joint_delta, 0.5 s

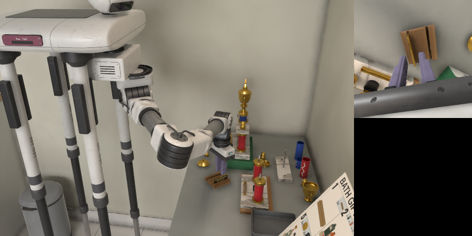R joints 60 87 -106 136 -105 81 -144, 559 43 70, 1 0 -100, -66 75 -1, 23. Torso joints 667. Base. Camera 625 -1096 856, -19 88 -44, 98 20 -3

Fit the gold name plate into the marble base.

R502479471483472492494497 B500500500
